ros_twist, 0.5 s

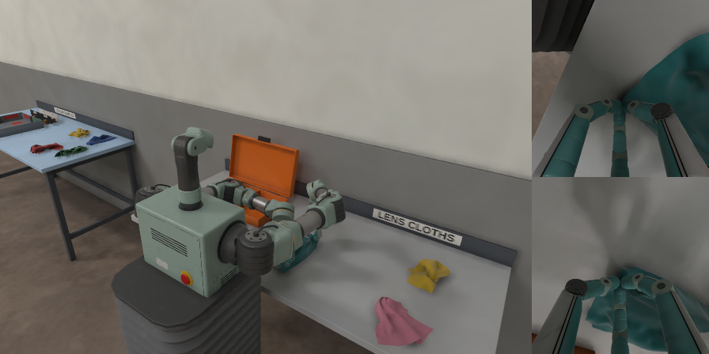R 632 -100 40, 3 0 -100, -100 8 -3, 3, tips 0 -10 143, 9 5 142, -8 3 142. L 384 -87 40, -2 0 -100, 44 90 -1, 0, tips 0 9 144, 5 -2 142, -6 -5 144. Base. Camera -569 -685 966, 74 52 -43, 58 -81 1

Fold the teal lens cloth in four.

right_twist: {linear: {x: -0.003, y: -0.001, z: 0.028}, angular: {x: 0.00, y: 0.00, z: 0.00}}
right_gripper: {position: 0.000}
right_thumb: {thumb_x: 0.000, thumb_y: 0.000, thumb_z: 0.000}
right_index: {index_x: 0.000, index_y: 0.000, index_z: 0.000}
right_middle: {middle_x: 0.000, middle_y: 0.000, middle_z: 0.000}
left_twist: {linear: {x: 0.003, y: -0.002, z: 0.028}, angular: {x: 0.00, y: 0.00, z: 0.00}}
left_gripper: {position: 0.000}
left_thumb: {thumb_x: 0.000, thumb_y: 0.000, thumb_z: 0.000}
left_index: {index_x: -0.002, index_y: 0.000, index_z: 0.001}
left_middle: {middle_x: 0.000, middle_y: 0.000, middle_z: 0.000}
cmd_vel: {linear: {x: 0.000, y: 0.000}, angular: {z: 0.000}}
